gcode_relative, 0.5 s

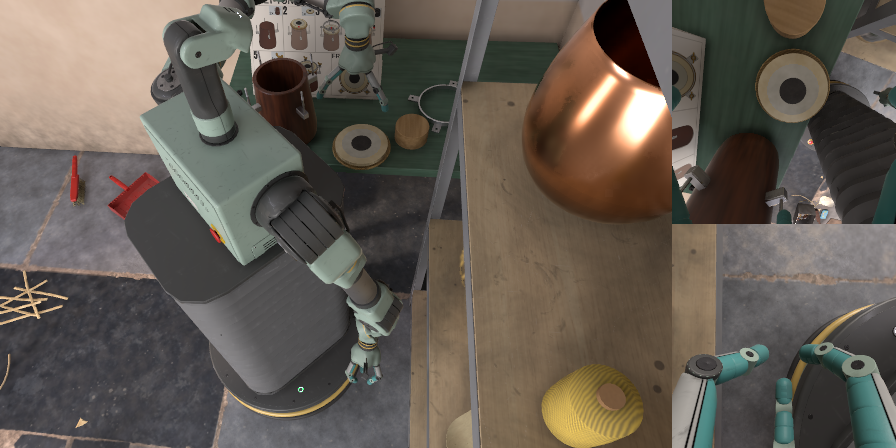R 88 -314 333, -34 -25 -91, -28 95 -15, 36, tips 0 -26 146, 22 13 147, -22 13 147. L 469 141 966, 0 0 -100, 5 -100 0, 142, tips 0 102 133, 88 -51 134, -88 -51 134. Base. Camera -162 -587 1839, 31 43 -85, 77 -64 -4

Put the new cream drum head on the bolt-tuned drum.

T1 G91 G1 X0.0 Y0.0 Z0.0 A0.0 B0.0 C0.0 S35.8
T2 G91 G1 X-0.8 Y-12.6 Z-114.3 A0.2 B0.3 C-11.1 S142.1
